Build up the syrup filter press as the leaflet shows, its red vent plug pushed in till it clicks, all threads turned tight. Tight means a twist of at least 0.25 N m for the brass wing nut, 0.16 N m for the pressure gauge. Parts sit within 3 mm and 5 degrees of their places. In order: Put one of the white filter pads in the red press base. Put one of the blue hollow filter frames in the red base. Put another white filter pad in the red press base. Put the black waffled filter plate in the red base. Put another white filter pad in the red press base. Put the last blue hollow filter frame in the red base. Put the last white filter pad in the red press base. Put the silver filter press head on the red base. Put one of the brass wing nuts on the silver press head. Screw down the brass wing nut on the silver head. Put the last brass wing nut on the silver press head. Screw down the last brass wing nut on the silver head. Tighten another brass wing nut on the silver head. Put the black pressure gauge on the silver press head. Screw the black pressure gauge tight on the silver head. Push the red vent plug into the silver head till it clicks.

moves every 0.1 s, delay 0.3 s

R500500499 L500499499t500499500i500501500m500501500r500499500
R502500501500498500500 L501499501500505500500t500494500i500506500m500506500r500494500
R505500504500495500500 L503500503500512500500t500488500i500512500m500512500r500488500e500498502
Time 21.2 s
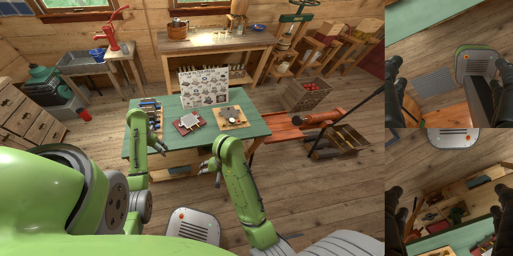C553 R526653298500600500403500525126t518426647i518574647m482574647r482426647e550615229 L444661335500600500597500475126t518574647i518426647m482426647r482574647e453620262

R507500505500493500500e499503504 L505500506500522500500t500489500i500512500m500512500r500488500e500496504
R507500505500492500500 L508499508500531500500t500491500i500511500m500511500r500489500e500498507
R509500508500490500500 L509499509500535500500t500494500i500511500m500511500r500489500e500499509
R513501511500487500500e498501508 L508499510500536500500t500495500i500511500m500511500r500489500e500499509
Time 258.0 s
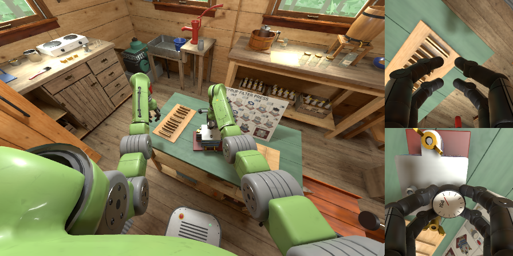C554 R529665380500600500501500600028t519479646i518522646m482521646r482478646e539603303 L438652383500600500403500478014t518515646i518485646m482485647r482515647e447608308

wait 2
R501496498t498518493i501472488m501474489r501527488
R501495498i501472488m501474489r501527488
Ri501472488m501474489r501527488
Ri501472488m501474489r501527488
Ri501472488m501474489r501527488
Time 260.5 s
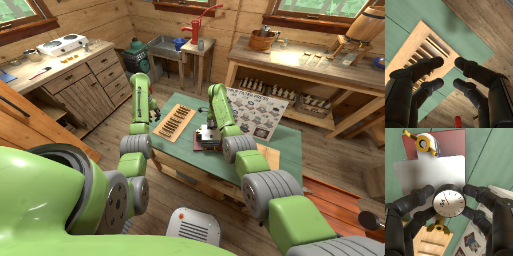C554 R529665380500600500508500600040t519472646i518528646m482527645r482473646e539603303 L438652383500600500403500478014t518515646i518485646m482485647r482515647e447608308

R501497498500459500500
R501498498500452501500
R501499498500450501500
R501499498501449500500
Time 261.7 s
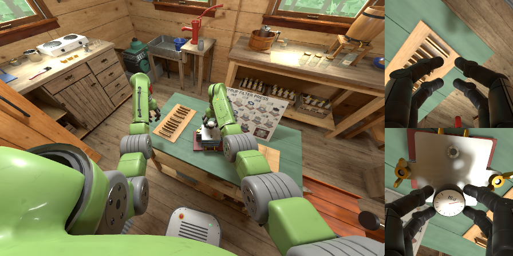C554 R529664381500600500402499479041t518471646i518529646m482529646r482471646e539601304 L438652383500600500403500478014t518515646i518485646m482485647r482515647e447608308

R501499498501449500500
R501499498500449500500
R501498498500449500500
R501498498500449500500
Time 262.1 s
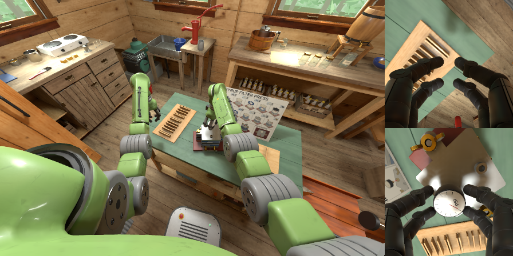C554 R529664381500600500444500417041t518471646i518529646m482529646r482471646e539600303 L438652383500600500403500478014t518515646i518485646m482485647r482515647e447608308

R501499497500449500500
R500499498500449501500
R501499498500449501500
R501498498501449500500
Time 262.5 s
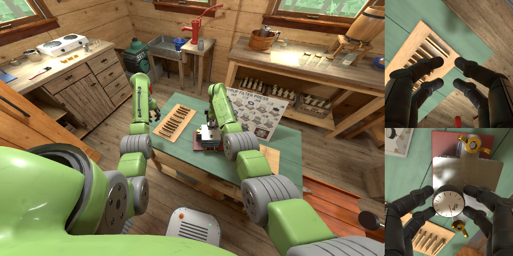C554 R529664381500600500518500402041t518471646i518529646m482529646r482471646e539599304 L438652383500600500403500478014t518515646i518485646m482485647r482515647e447608308

R501499497501450500500
R501499498500452500500
R501499498500458500500
R501499498500466500500
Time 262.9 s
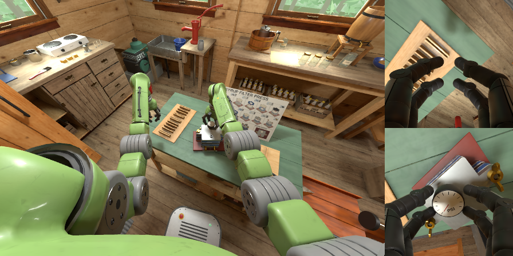C554 R529664380500600500581500442041t518471646i518529646m482529646r482471646e539597304 L438652383500600500403500478014t518515646i518485646m482485647r482515647e447608308

R501500498500474500500
R501500498500482501500
R501499498500491501500
hold
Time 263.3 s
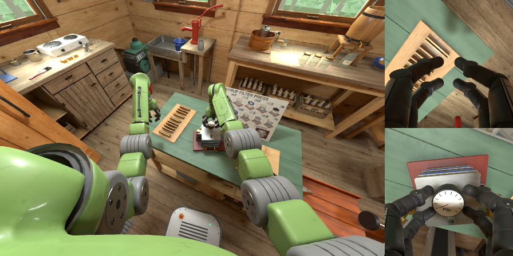C554 R529664381500600500600500497041t518471646i518529646m482529646r482471646e539594304 L438652383500600500403500478014t518515646i518485646m482485647r482515647e447608308

hold
R500499497
hold
Rt500503500i500496500m500496500r500504500
Rt500504500i500495500m500495500r500505500
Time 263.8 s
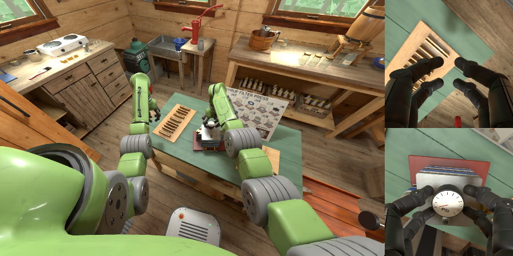C554 R529664381500600499600500509041t518471646i518529646m482529646r482471646e539594304 L438652383500600500403500478014t518515646i518485646m482485647r482515647e447608308

Rt500504500
Rt500504500i500495500m500495500r500505500
Rt500504500i500495500m500495500r500505500
Rt500501500i500498500m500498500r500502500
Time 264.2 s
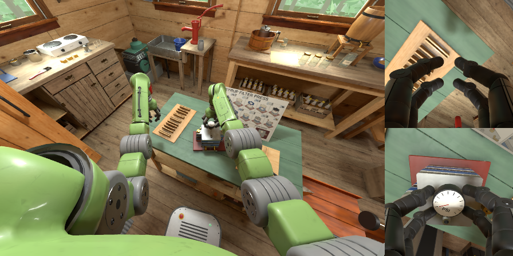C554 R529664381500600499600500509036t518474646i518526646m482526646r482474646e539594304 L438652383500600500403500478014t518515646i518485646m482485647r482515647e447608308

Rt500509497i500487496m500487496r500513496
Rt500516493i500476490m500476490r500524490
R501499498501504500500t500521492i500471487m500471487r500529487
R501499498501514500500
R501498498500525500500t500519493
R501498498500536500500
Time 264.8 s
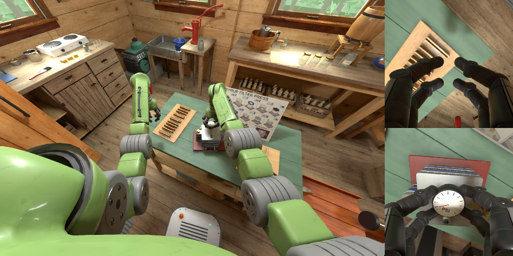C554 R529665380500600499600500508029t518477646i518522646m482522646r482478646e539594304 L438652383500600500403500478014t518515646i518485646m482485647r482515647e447608308

R501498498500544500500
R501498498500546500500
R501498498500546500500
R501498498500546499500
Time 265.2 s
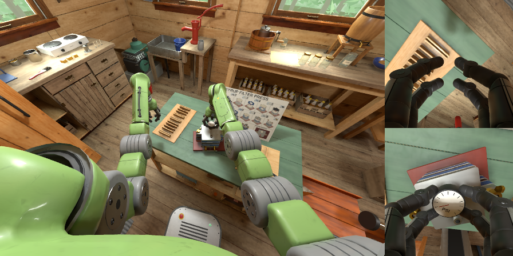C554 R529665380499600500594500465028t519478646i518522646m482522646r482478646e539596303 L438652383500600500403500478014t518515646i518485646m482485647r482515647e447608308

R501498498500546500500
R502498498500546500500
R502498498500546500500
R501498498500546500500
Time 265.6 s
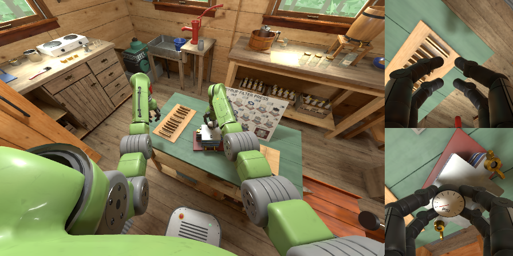C554 R529665380500600500550500413028t519478646i518522646m482522646r482478646e539598303 L438652383500600500403500478014t518515646i518485646m482485647r482515647e447608308

R502498498500546500500
R502498498500546500500
R502498498500546500500
R501498498500546500500
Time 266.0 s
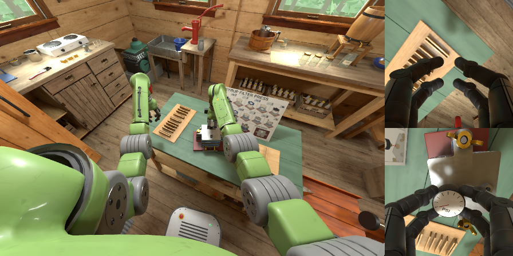C554 R529665380500600500482500402028t519478646i518522646m482522646r482478646e540600303 L438652383500600500403500478014t518515646i518485646m482485647r482515647e447608308

R501498498500544500500
R502498498500538500500
R502498498500531500500
R502498498500524500500
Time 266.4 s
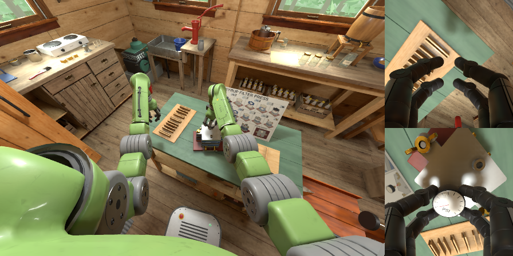C554 R529665381500600500423500436028t519478646i518522646m482522646r482478646e540601303 L438652383500600500403500478014t518515646i518485646m482485647r482515647e447608308

R502498498500520500500
R502498498500518500500
R502498498500518500500
R501498498500518501500
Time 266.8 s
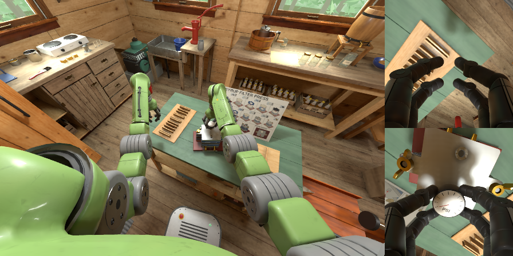C554 R529665380500600500403500475028t519478646i518522646m482522646r482479646e539602303 L438652383500600500403500478014t518515646i518485646m482485647r482515647e447608308

R501498498500518501500
R501498497500518500500
R501498497500518500500
R501498498500518500500
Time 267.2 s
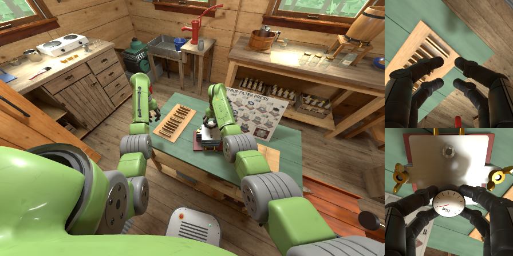C554 R529665381500600500400500502028t519478646i518522646m482522646r482479646e540602303 L438652383500600500403500478014t518515646i518485646m482485647r482515647e447608308

R501498498500518500500
R501498497500518500500
R501498498500518500500
R501498498500519500500
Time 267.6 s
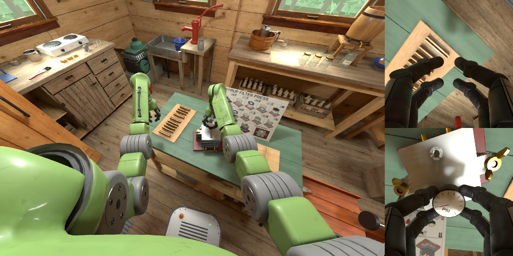C554 R529665380500600500405500530028t519478646i518522646m482522646r482479646e539602303 L438652383500600500403500478014t518515646i518485646m482485647r482515647e447608308

R501498497501518500500
R501498497501518500500
R501498498500518501500t499518493i501472488m501473488r501527489
R501498498500518501500
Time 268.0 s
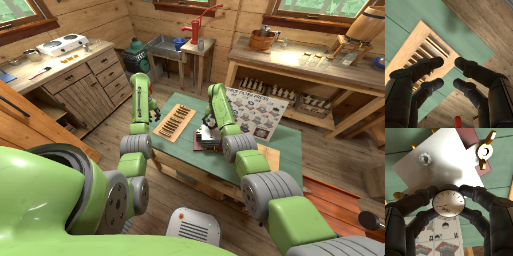C554 R529665381500600500417500555028t519478646i518522646m482522646r482479646e539602303 L438652383500600500403500478014t518515646i518485646m482485647r482515647e447608308

R501497498500518500500
R501498498500519500500i501472488m501473488r501527489
R501498498500519500500i501472488m501473488r501527489
R501497498500518500500i501472488m501473489r501527489
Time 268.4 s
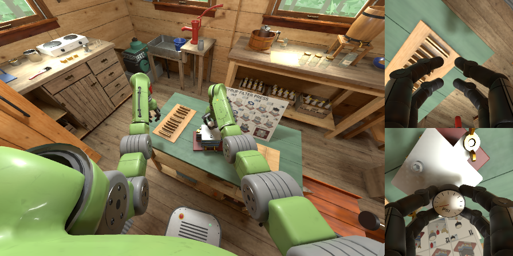C554 R529665380500600500435500576028t519478646i518522646m482522646r482479646e539603303 L438652383500600500403500478014t518515646i518485646m482485647r482515647e447608308

R501498498500518500500i501472488m501473489r501527489
R501498498501518500500i501472488m501473489r501527489
R501497498501518500500i501472488m501473489r501527489
R501497498500518500500i501472488m501473489r501527489
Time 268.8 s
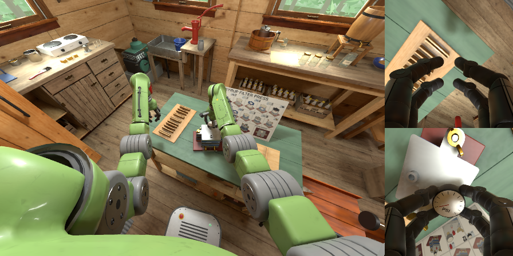C554 R529665380500600499458501591028t519478646i518522646m482522646r482478646e539602303 L438652383500600500403500478014t518515646i518485646m482485647r482515647e447608308

R501498498500518500500i501472488m501473488r501527489
R501498498500518500500i501472488m501473488r501527489
R501497498500518501500i501472488m501473489r501527489
R501497498500518501500i501472488m501473489r501527489
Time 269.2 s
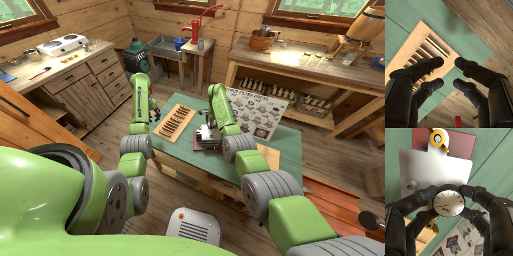C554 R529665380500600500485500599028t519478646i518522646m482522646r482478646e539603303 L438652383500600500403500478014t518515646i518485646m482485647r482515647e447608308

R501498498501516500500i501472488m501473489r501527489
R501497498501509500500i501472488m501473489r501527489
R501497498500503500500i501473488m502473489r502527489
Ri502472488m502473488r502527488
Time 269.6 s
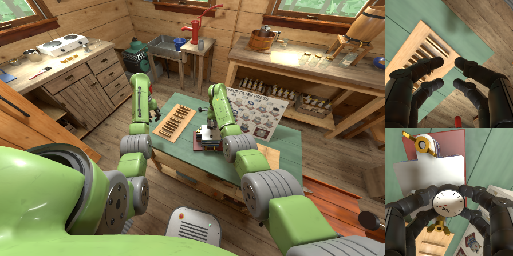C554 R529665380499600499512501599028t519478646i518522646m482521646r482478646e539603303 L438652383500600500403500478014t518515646i518485646m482485647r482515647e447608308

Ri502472488m502473488r502527488
Rt499512496i501481494m501482494r501518494
Rt500503499i500495499m500495499r500505499
Rt500499500i500501500m500501500r500499500
Rt500499500i500501500m500501500r500499500
Rt500499500i500502500m500502500r500499500
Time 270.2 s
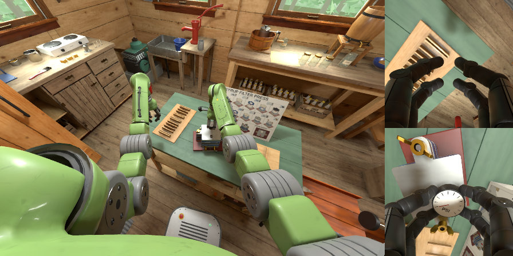C554 R529665380500600499517501598028t519478646i518522646m482522646r482478646e539603303 L438652383500600500403500478014t518515646i518485646m482485647r482515647e447608308

R501499497t500498500i500502500m500502500r500499500
Rt500497499i500503499m500503499r500497499
hold
Rt500499500m500502500
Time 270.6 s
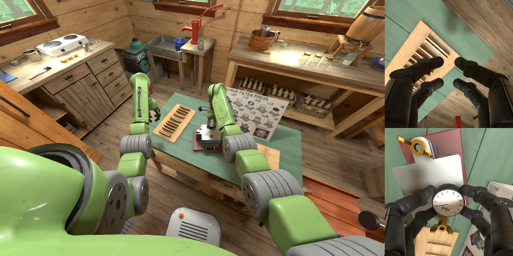C554 R529664381500600500517500598034t519475646i518524647m482524646r482475647e539603304 L438652383500600500403500478014t518515646i518485646m482485647r482515647e447608308

Ri500502500m500502500r500498500
R501499498500496500500t500499501i500502501m500502501
R501499498500486500500r500499501
R501499498500474500500r500499501
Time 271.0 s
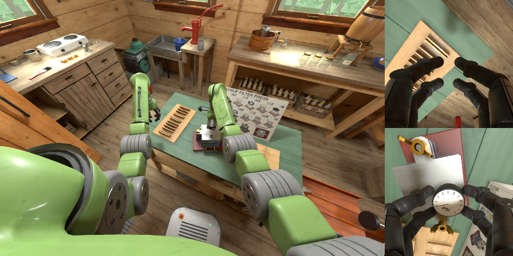C554 R529665381500600500517500598038t519472646i518527646m482527646r482473646e539603303 L438652383500600500403500478014t518515646i518485646m482485647r482515647e447608308

R501499497500464500500m500501500
R501499497500459500500
R500499498501457500500
R500499498501456501500
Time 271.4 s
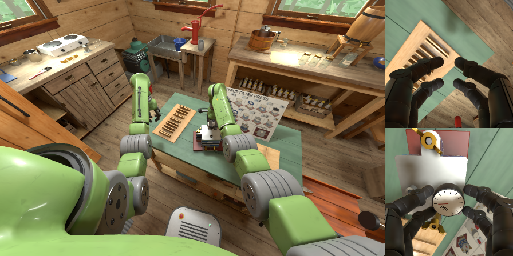C554 R529665381500600500489500599041t519471647i518529647m482528647r482471647e539602304 L438652383500600500403500478014t518515646i518485646m482485647r482515647e447608308

R501499497500456500500
R502498498500458500500
R501499498500464500500
R501499498500471500500
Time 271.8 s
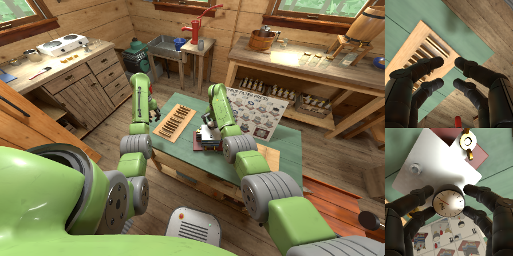C554 R529665381499600500431499572041t519471647i518529647m482529646r482471647e539603303 L438652383500600500403500478014t518515646i518485646m482485647r482515647e447608308

R501499498500476500500
R501499498500482500500
R501499498500491500500
hold
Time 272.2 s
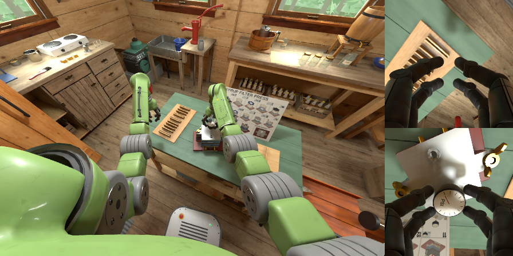C554 R529665381500600500404500529041t519471647i518529647m482529646r482471647e539602303 L438652383500600500403500478014t518515646i518485646m482485647r482515647e447608308

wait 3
R501500497
hold
hold
Rt500501500i500499500m500499500r500501500
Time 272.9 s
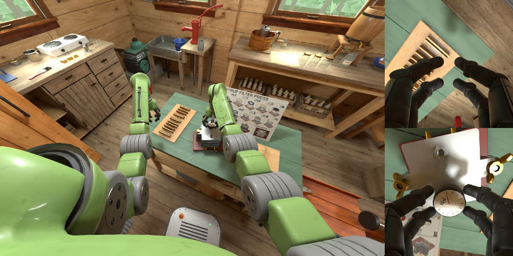C554 R529665381500600500402500517041t519471647i518529647m482529646r482471647e539602304 L438652383500600500403500478014t518515646i518485646m482485647r482515647e447608308

Rt500505500i500495500m500495500r500505500
hold
Rt500505500i500495500m500495500r500505500
Rt500505500i500495500m500495500r500505500
R501499498t500505500i500500499m500501500r500505500
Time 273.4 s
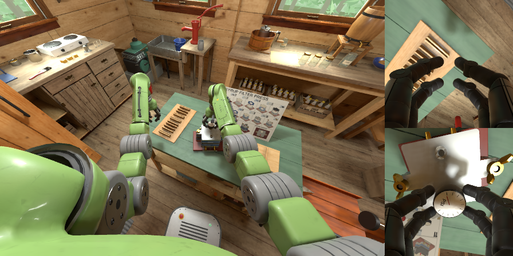C554 R529665380500600500402500517036t519474647i518526647m482527646r482473647e539602303 L438652383500600500403500478014t518515646i518485646m482485647r482515647e447608308

Rt500505499i500492498m500492498r500508498
Rt500512495i500480493m500481493r500518493
Rt500519492i500470488m500470488r500527488
R500499498500508500500t500519491i500470487m500470487r500528487
R501499498500520500500t499519492m500471488
R501499498500527500500i500472488
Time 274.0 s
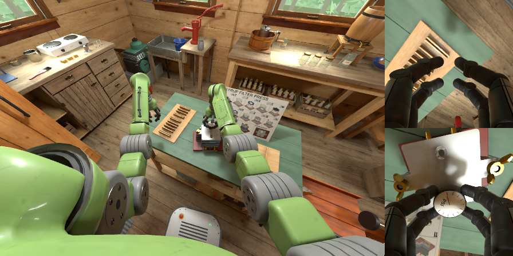C554 R529665381500600500402500517029t519479647i518524646m482524646r482478646e539602303 L438652383500600500403500478014t518515646i518485646m482485647r482515647e447608308

R501498498500529500500
R501498498500526500500
R501498498501521500500
R501498498501519500500
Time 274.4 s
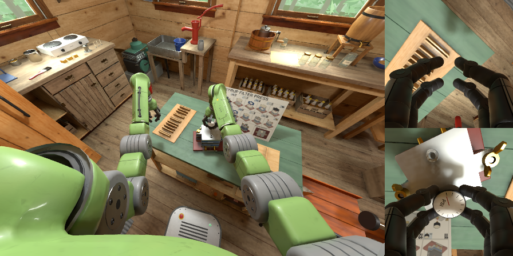C554 R529665380500600500409500541026t519480646i518522646m482523646r482479646e539602304 L438652383500600500403500478014t518515646i518485646m482485647r482515647e447608308

R501498498500518500500
R501498498500518500500
R501498498500518500500
R501498498500518500500
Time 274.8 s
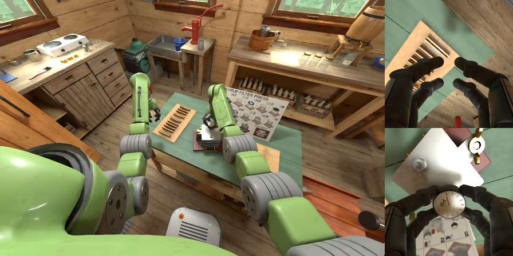C554 R529665380500600500429500570026t519480646i518522646m482523646r482479646e539603303 L438652383500600500403500478014t518515646i518485646m482485647r482515647e447608308

R501498498500518500500
R501498498500519500500
R501498498500519500500
R501498498500518500500
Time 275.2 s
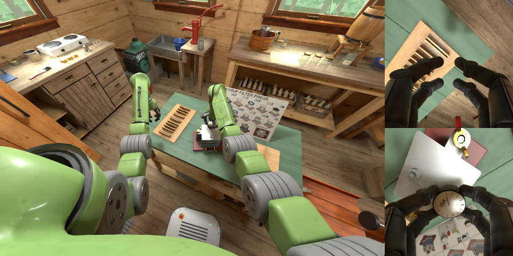C554 R529665380500600500450500587026t519480646i518522646m482523646r482479646e539603303 L438652383500600500403500478014t518515646i518485646m482485647r482515647e447608308

R501498498500518500500
R502498498500518500500
R502498498500518500500
R502498498500518500500
